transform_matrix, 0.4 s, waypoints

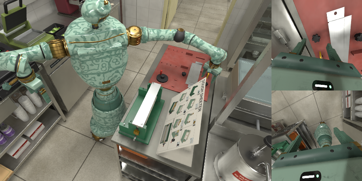R 359 -358 1140, 0 0 -100, -77 -64 0, 110. L 383 701 951, 0 1 -100, -95 -31 0, 70. Base. Camera 1009 -86 1780, -62 23 -75, 33 94 1
right matrix: 0.643 -0.766 0.001 0.359 -0.766 -0.643 -0.002 -0.358 0.003 0.000 -1.000 1.140; gripper: 0.110
left matrix: 0.314 -0.949 0.003 0.383 -0.949 -0.314 0.006 0.701 -0.004 -0.005 -1.000 0.951; gripper: 0.070
base: 0.000 0.000 0.000

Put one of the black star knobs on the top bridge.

left matrix: 0.329 -0.944 0.006 0.386 -0.944 -0.329 -0.002 0.699 0.004 -0.005 -1.000 0.899; gripper: 0.050
